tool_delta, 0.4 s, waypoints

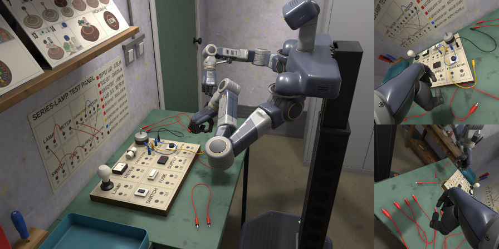R 95 720 1535, -4 100 0, -4 -1 -100, 6, tips 18 31 105, 18 61 107, 6 44 74, -10 40 65, -21 39 59. L 25 721 1173, 0 100 0, 100 0 5, 9, tips 18 -30 107, 18 -65 108, 6 -44 74, -10 -40 66, -22 -39 60. Base. Camera 874, -2 50 87, 100 5 0

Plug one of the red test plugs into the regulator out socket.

R502441495501505520503t500498501i499504501m500501501r500500501l500500500 L510535524499500481501t500500500i500500500m500500501r500500500l501499499 B500500500
